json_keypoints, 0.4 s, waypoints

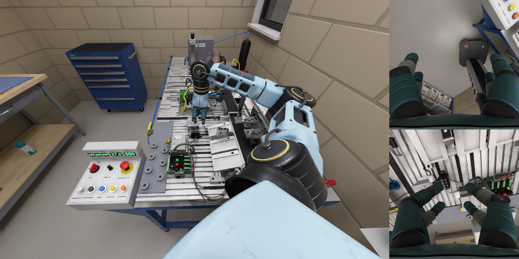R 406 -402 181, 0 0 -100, -54 84 0, 35, tips 18 -25 131, 19 26 131, -19 25 131, -19 -25 131. L 379 300 304, 0 0 -100, 0 -100 0, 112, tips 19 66 131, 19 -66 131, -19 -66 131, -19 66 131. Base. Head -46 46. Camera 109 -59 571, 48 -50 -72, -72 -70 0
{"right": {"points": [406.6, -401.8, 300.8, 421.2, -425.2, 180.8, 391.4, -379.2, 180.7], "thumb": [18.4, -25.5, 131.5], "index": [18.6, 25.6, 131.3], "middle": [-18.6, 25.3, 131.1], "ring": [-18.6, -24.9, 130.6]}, "left": {"points": [379.5, 299.8, 424.3, 379.3, 234.2, 304.2, 379.3, 365.9, 304.5], "thumb": [18.6, 66.1, 131.0], "index": [18.6, -66.1, 131.0], "middle": [-18.6, -66.1, 131.0], "ring": [-18.6, 66.1, 131.0]}, "base": [0.0, 0.0, 0.000], "head": [-0.799, 0.800]}

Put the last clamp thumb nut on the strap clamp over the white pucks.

{"right": {"points": [522.6, -269.9, 251.5, 544.9, -285.7, 131.5, 500.0, -254.4, 131.5], "index": [18.6, 25.1, 131.3], "middle": [-18.6, 25.2, 130.8], "ring": [-18.6, -25.1, 130.7]}, "left": {"points": [379.2, 300.8, 424.1, 379.0, 235.0, 304.0, 379.0, 366.7, 304.2]}}
